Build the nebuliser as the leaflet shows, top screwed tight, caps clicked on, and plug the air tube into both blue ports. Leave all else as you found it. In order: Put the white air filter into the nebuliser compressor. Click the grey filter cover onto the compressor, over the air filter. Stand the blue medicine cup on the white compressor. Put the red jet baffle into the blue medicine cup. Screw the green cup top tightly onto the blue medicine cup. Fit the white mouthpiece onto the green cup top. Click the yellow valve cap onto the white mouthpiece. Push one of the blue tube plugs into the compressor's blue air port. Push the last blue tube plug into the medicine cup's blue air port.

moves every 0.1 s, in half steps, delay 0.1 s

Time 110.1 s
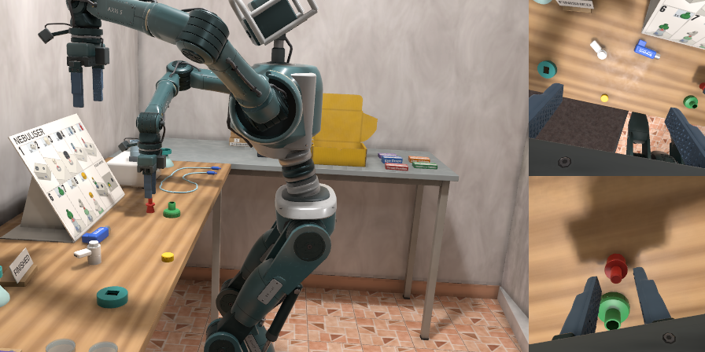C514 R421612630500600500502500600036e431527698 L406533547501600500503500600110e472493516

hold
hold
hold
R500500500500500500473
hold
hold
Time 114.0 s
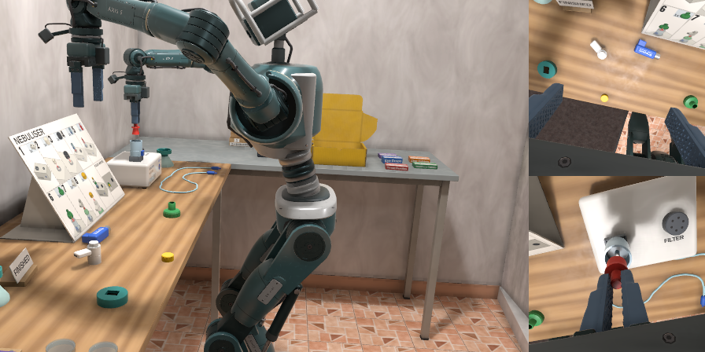C514 R393570700500600500502500600011e455514743 L406532547501600500503500600110e472493516

R501536502
R501532502
R500530500
R500530500
R500526500
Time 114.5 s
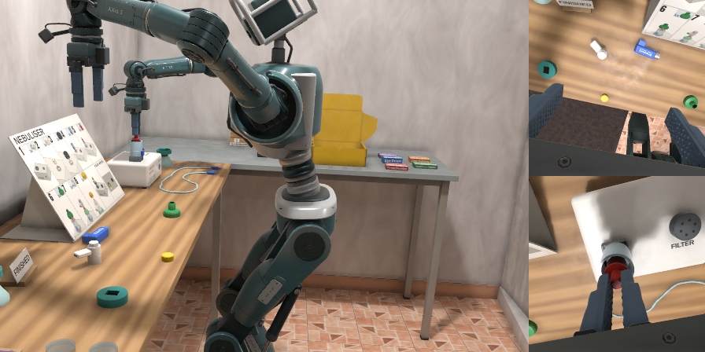C514 R393579700500600500502500600011e455517743 L406533547501600500503500600110e472493516

hold
R500504500
hold
hold
R500502500502500499540
R500500500502500499540
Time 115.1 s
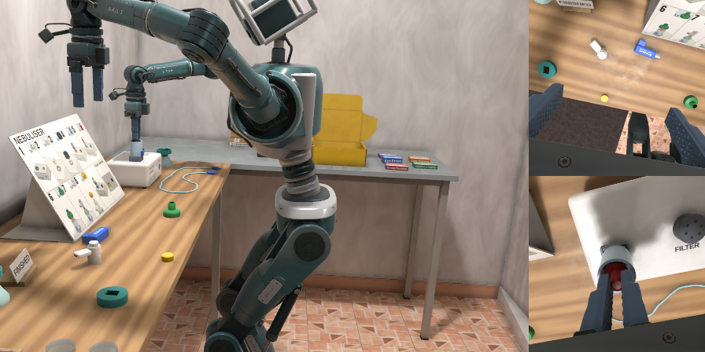C514 R393581700500600500502500600012e455518743 L406533547501600500503500600110e472493516

R498498501500500500540
R499490498498500501540
R502468496500500500539
R508450484
R527460452
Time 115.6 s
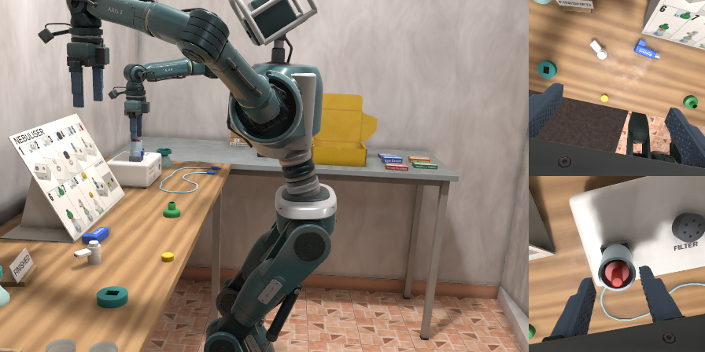C514 R393577700500600501502499600057e455516743 L406533547501600500503500600110e472493516

R547486418e491480484
R559508400e485482479
R561518396e478488472
R561518396e472490464
R561514393497500500500e469488456
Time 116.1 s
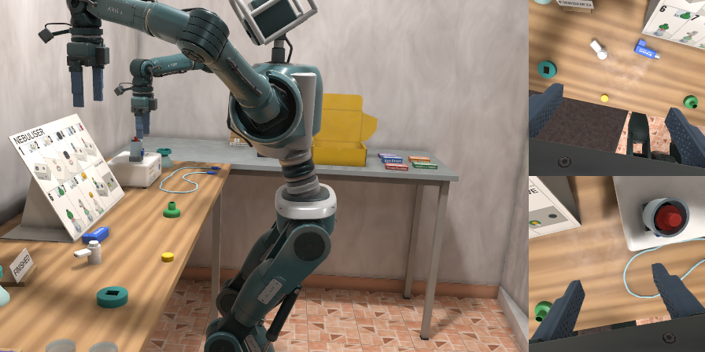C514 R407576677500600501502499600074e450512736 L406533547501600500503500600110e472493516

R561510393
R561514396
R559530400
R557546404
R553560409e459516418
